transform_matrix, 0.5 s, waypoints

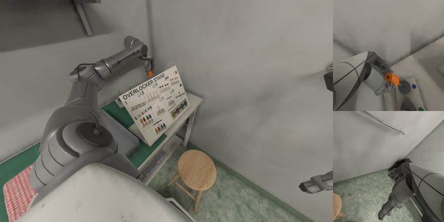R 349 -161 323, 0 0 -100, 54 -84 0, 104, tips 9 -10 133, 25 112 135, 7 113 135, -11 113 131. L 679 665 171, -1 0 -100, -99 -11 1, 28, tips 15 -27 134, 26 -72 136, 7 -71 135, -11 -47 60. Base. Camera 119 54 553, 56 45 -70, 62 -78 0
right matrix: 0.842 0.540 0.003 0.349 0.540 -0.842 0.000 -0.161 0.002 0.002 -1.000 0.323; gripper: 0.104; thumb: 0.009 -0.010 0.133; index: 0.025 0.112 0.135; middle: 0.007 0.113 0.135; ring: -0.011 0.113 0.131
left matrix: 0.108 -0.994 -0.006 0.679 -0.994 -0.108 0.001 0.665 -0.002 0.006 -1.000 0.171; gripper: 0.028; thumb: 0.015 -0.027 0.134; index: 0.026 -0.072 0.136; middle: 0.007 -0.071 0.135; ring: -0.011 -0.047 0.060
base: 0.000 0.000 0.000

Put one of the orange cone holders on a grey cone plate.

left matrix: 0.107 -0.994 -0.002 0.679 -0.994 -0.107 0.005 0.666 -0.005 0.002 -1.000 0.147; gripper: 0.014; thumb: 0.011 -0.042 0.131; index: 0.024 -0.062 0.133; middle: 0.006 -0.065 0.133
base: 0.000 0.000 -0.001
